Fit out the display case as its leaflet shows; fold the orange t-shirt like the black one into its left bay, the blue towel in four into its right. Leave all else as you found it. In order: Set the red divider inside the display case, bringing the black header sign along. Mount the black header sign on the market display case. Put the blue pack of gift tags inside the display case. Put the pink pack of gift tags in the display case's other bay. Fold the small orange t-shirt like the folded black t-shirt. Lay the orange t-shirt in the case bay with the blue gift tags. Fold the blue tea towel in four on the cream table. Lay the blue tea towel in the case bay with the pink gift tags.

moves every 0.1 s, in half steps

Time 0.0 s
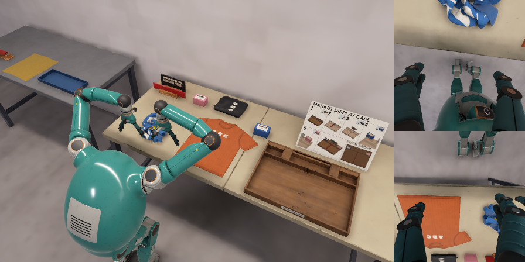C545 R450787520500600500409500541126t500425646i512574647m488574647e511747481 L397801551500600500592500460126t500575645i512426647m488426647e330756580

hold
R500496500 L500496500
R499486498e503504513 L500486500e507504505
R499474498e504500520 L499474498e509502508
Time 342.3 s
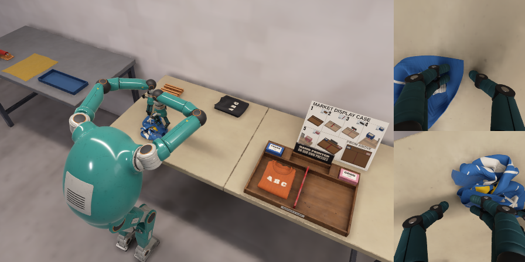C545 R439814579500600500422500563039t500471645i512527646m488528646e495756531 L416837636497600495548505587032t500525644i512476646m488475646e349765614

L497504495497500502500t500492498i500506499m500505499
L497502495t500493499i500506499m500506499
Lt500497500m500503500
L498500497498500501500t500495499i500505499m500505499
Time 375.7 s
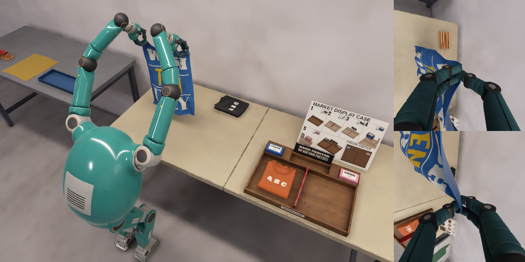C545 R478700601549574547523437575000t500493646i512503647m488504647e464704519 L418699635531576556537436567000t500504643i512497645m488494646e349707586

hold
hold
hold
hold
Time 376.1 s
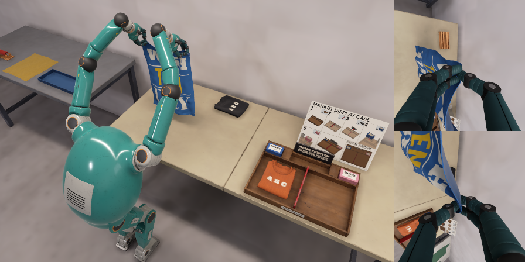C545 R478700601549574547523437575000t500493646i512503647m488504647e464704519 L418699634531576556537436567000t500504643i512497645m488494646e349707586

hold
hold
hold
hold
hold
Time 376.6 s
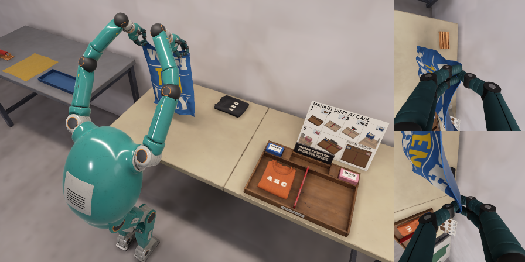C545 R478700601549574547523437575000t500493646i512503647m488504647e464704519 L418699634531576556537436567000t500504643i512497645m488494646e349707586

hold
hold
hold
hold
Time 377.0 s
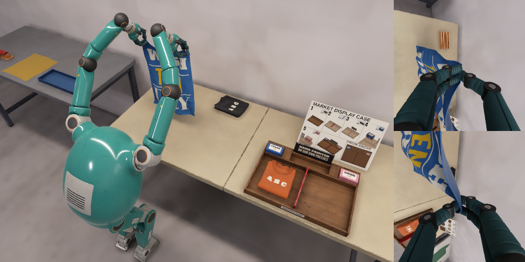C545 R478700601549574547523437575000t500493646i512503647m488504647e464704519 L418699635531576556537436567000t500504643i512497645m488494646e349707586

hold
hold
hold
hold
R500526500498500501500e518502492 L500522500497500502500
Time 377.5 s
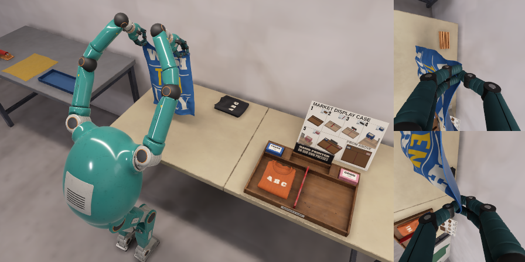C545 R478700601549574547523437575000t500493646i512503647m488504647e464704519 L418700634531577556537436567000t500504643i512497645m488494646e349707586

R502552499495500503500e538510485 L500544500495500503500
R503562498495500503500e542516489 L500552500495500503500
R502560499495500503500e537516492 L499548498497500502500
R498554497496502505500 L498546497495500503500
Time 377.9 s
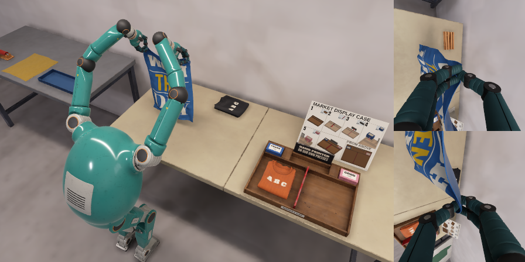C545 R478712601548576544524440577000t500493646i512503647m488504647e472707517 L418709634530579554539438569000t500504643i512497645m488494646e344710591

R497550495496502505500 L497542495495500503500
R497548495495500503500 L496544498495500503500
R498544497495500503500 L497540495495500503500
R495538491495502503500 L495536491493500504500
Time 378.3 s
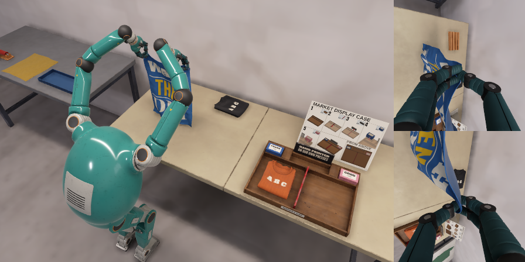C545 R478723600546579541526444579000t500493646i512503647m488504647e478710516 L417720633528582551540442571000t500504643i512497645m488494646e341714594

R492536486493502504500 L492534486493500504500
R488532475493502504500 L486532476494500501500
R481530467493502504500 L480530465492500502500
R476528459493502504500e514498476 L475528457493500504500
